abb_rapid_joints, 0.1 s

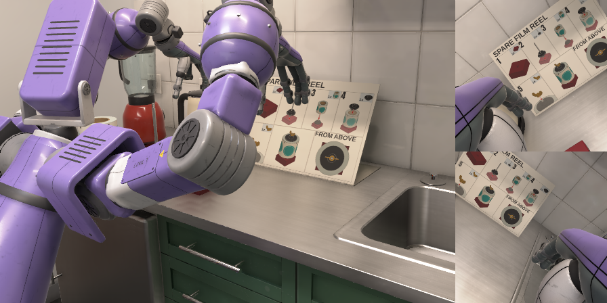R joints 58 111 26 103 113 -97 21, 352 -386 307, 0 0 -100, 100 0 0, 96, tips 15 -12 123, 21 106 124, 4 106 125, -13 107 122. L joints 157 17 -76 88 -94 103 -109, 500 -15 281, 0 0 -100, -100 0 0, 96, tips 15 12 123, 24 -105 124, 6 -106 125, -10 -40 67. Torso joints 324. Base. Camera -388 -886 482, 73 62 -29, 64 -77 -4
T_ROB_R: MoveAbsJ [58.3,110.5,25.5,103.3,112.6,-97.1,21.5], vmax, fine, tool0;
T_ROB_R: g_MoveTo 96.0;
T_ROB_R: Set_thumb [14.9,-12.0,123.1];
T_ROB_R: Set_index [21.1,105.6,124.2];
T_ROB_R: Set_middle [3.9,106.3,125.3];
T_ROB_R: Set_ring [-12.6,106.7,121.6];
T_ROB_L: MoveAbsJ [156.8,16.8,-76.2,88.2,-93.8,102.6,-109.5], vmax, fine, tool0;
T_ROB_L: g_MoveTo 96.0;
T_ROB_L: Set_thumb [15.1,12.3,123.0];
T_ROB_L: Set_index [23.8,-105.4,124.3];
T_ROB_L: Set_middle [6.1,-106.2,125.3];
T_ROB_L: Set_ring [-9.9,-40.0,66.6];
Set_torso [324.2];
Set_base [0.0,0.0,0.0];

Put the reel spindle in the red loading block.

T_ROB_R: MoveAbsJ [58.2,110.6,25.6,103.4,112.7,-97.0,21.5], vmax, fine, tool0;
T_ROB_L: MoveAbsJ [156.3,18.6,-76.0,89.5,-93.9,102.3,-110.3], vmax, fine, tool0;
T_ROB_L: g_MoveTo 91.8;
T_ROB_L: Set_thumb [15.1,5.3,124.0];
T_ROB_L: Set_index [23.8,-94.4,125.3];
T_ROB_L: Set_middle [6.1,-98.2,125.3];
T_ROB_L: Set_ring [-9.7,-39.7,66.2];
Set_base [0.0,0.1,0.0];
